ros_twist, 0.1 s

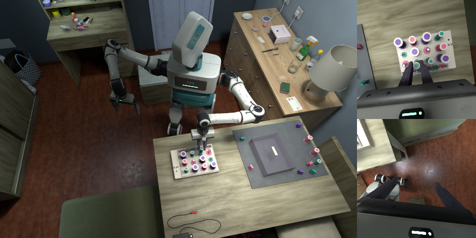R 381 -356 252, 0 0 -100, 0 -100 0, 128. L 487 145 151, 23 9 -97, 35 -94 0, 23. Base. Camera 1007 124 1375, -49 -12 -86, -22 98 -1

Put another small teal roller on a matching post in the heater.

right_twist: {linear: {x: 0.000, y: 0.000, z: 0.000}, angular: {x: 0.00, y: 0.00, z: 0.00}}
right_gripper: {position: 0.128}
left_twist: {linear: {x: 0.001, y: -0.002, z: -0.117}, angular: {x: 0.00, y: 0.00, z: 0.00}}
left_gripper: {position: 0.013}
cmd_vel: {linear: {x: 0.000, y: 0.000}, angular: {z: 0.00}}
